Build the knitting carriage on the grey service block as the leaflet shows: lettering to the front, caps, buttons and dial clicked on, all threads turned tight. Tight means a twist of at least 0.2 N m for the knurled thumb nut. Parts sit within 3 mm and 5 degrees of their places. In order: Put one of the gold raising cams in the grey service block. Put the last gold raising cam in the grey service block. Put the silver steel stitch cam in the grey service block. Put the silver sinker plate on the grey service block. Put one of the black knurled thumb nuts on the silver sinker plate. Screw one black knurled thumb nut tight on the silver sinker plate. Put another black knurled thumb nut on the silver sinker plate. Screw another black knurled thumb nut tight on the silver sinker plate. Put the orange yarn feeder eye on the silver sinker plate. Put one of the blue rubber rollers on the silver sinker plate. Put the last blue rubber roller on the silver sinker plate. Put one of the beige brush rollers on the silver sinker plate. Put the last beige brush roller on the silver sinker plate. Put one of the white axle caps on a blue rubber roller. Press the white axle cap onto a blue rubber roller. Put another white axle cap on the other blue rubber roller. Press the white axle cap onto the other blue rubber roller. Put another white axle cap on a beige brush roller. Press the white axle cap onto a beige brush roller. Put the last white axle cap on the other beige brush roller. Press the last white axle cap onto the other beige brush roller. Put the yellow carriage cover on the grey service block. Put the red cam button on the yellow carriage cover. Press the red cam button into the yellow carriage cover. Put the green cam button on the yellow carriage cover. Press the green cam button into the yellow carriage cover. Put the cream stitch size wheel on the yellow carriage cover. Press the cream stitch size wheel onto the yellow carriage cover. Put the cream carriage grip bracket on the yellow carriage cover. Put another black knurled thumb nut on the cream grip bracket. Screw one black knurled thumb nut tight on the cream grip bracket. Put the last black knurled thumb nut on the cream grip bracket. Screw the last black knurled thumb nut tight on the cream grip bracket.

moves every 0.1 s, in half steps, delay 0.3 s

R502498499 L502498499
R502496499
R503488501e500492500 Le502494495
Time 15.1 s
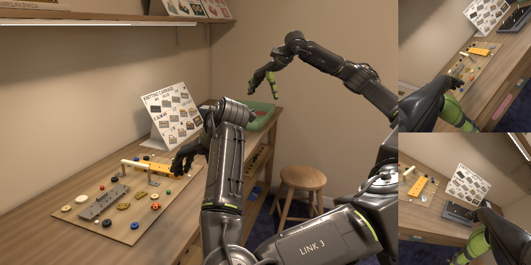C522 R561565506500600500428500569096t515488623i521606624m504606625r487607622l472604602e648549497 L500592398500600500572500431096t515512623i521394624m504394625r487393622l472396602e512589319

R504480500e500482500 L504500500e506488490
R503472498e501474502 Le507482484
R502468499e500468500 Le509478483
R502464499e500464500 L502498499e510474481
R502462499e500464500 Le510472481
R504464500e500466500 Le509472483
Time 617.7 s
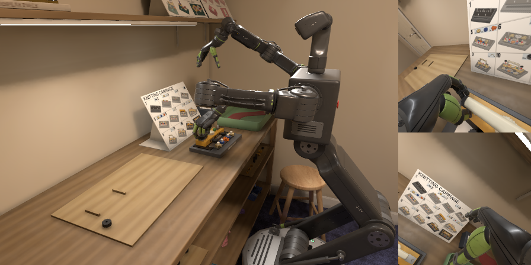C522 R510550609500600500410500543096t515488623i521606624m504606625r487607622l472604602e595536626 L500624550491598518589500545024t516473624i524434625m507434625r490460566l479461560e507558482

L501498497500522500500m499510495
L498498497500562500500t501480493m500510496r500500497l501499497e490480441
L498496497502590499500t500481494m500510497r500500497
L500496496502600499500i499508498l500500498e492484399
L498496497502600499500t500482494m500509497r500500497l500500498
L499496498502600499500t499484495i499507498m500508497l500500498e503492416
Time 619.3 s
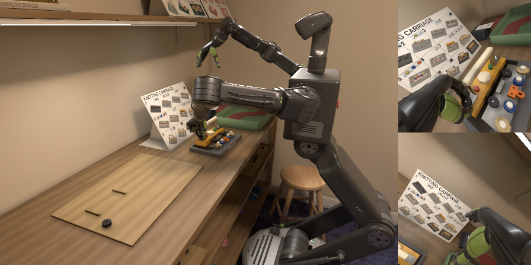C522 R509550609500600500410500543096t515488623i521606624m504606625r487607622l472604602e595536626 L500624550518598510551500414020t516471624i524437625m506435625r490458556l478458551e507549453

Lt500501500i500499500m500499500
Lt500503500i500496500m500497500
Lm500496500
Lm500497500
L503498498500494500500r500500502l500501501
L506500499500472500500t499501500i500499500l500500503e496522497
L506500499498450501500r500501506l500501504e494538497
L503498498500438500500i500499500r500501504l501503504
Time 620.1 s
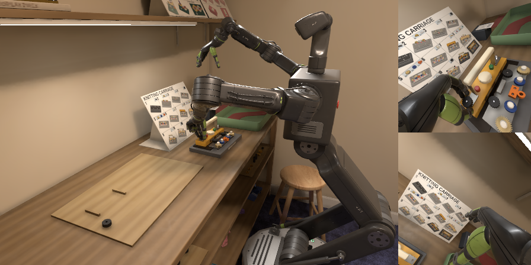C522 R509550609500600500410500543096t515488623i521606624m504606625r487607622l472604602e595536626 L500624550518598511552500414028t516475624i524432625m506431625r490458556l478458551e507549453

L503498498500424500500l501502505
L504498500500410500500r500500502e494512563
L504498500498402501500r500500502
L505498502498400501500r500500502l500500502e501510600
L504500500498400501500r500500502
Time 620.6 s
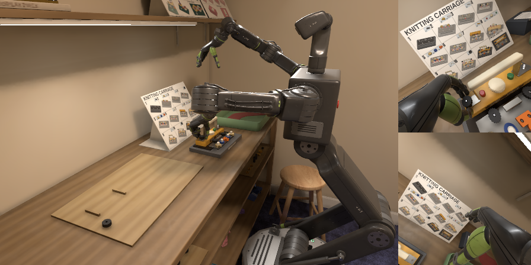C522 R509550609500600500410500543096t515488623i521606624m504606625r487607622l472604602e595536626 L500624550510598519589500455029t515476624i524431625m506431625r490459562l479461557e506556455

L504500500498406501500r500500502e512516596
L506500499497438499500r500500502
hold
L503500496500496500500
hold
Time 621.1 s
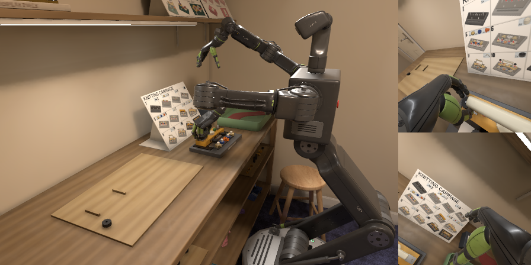C522 R509550609500600500410500543096t515488623i521606624m504606625r487607622l472604602e595535626 L500624550491598520591500540029t515476624i524431625m506431625r490459565l478461560e506559479

hold
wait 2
Lt500496500i500505500m500504500
hold
Lt500496500m500504500
Lt500494499i499502499m500503499l501500499
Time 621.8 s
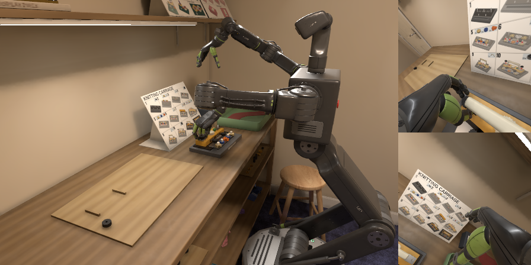C522 R510550609500600500410500543096t515488623i521606624m504606625r487607622l472604602e595535626 L500624550490598519589500545029t515476624i524431625m506431625r490459566l478461560e507560482

Lt501485496i498506498m499506497r500500497l501500497
Lt502479493i498509497m499509496
L499498498500518500500t501481494r500500497
L498496497500558500500t501481494i499509498m500509497r500500497l501500498
L497496495502588499500t501482495i499508498l501499498e490478416
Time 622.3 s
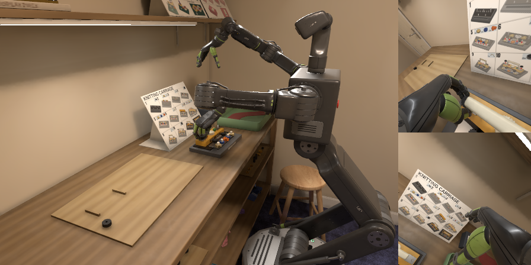C522 R510550609500600500410500543096t515488623i521606624m504606625r487607622l472604602e595535626 L501624550490598519589500545020t516471624i523436625m506435625r490459564l479461558e507560482

L497496495502598499500t500483495i499507498m500508497r500500497l501499498
L498496497500600500500t500485496i499505499m500506498r500500497l500500498
L499496498500600500500t499488497i500504499m500505499l500500498e503490416
L499498498502594499500t499491497i500503499m500503499r500499497l500500498
L499498498502578499500t498493498i500503499l500499498e507472464
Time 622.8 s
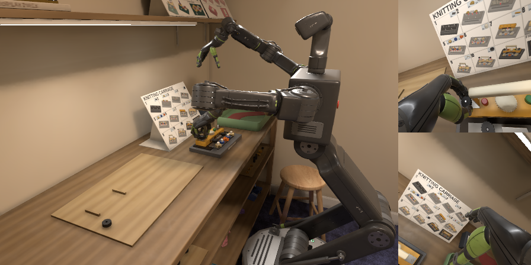C522 R510550609500600500410500543096t515488623i521606624m504606625r487607622l472604602e595536626 L500624550504598520598500481019t516471624i523437625m506436624r490460560l479460555e505556466

L500496500503566501500t498495498i499502499m500502499
L498496501503556501500t498495499r499499499l500499499
L498496501503532501500t498493498i499504499m500504499r499498499
Lt499489497i499505498m500505498
Lt499486496i499506498m500505498
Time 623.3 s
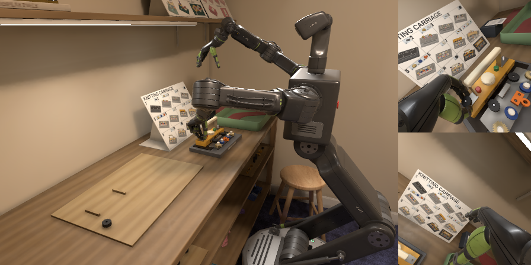C522 R509550609500600500410500543096t515488623i521606624m504606625r487607622l472604602e595536626 L500624550517598511559499419021t516471624i524436625m506435625r490459557l479459552e506551453

hold
Lt499490498i500504499m500504499
Lt500497500i500501500m500501500
Lt500502500i500498500m500499500
Lt500503500i500497500m500497500
Li500497500m500497500
hold
L503498498
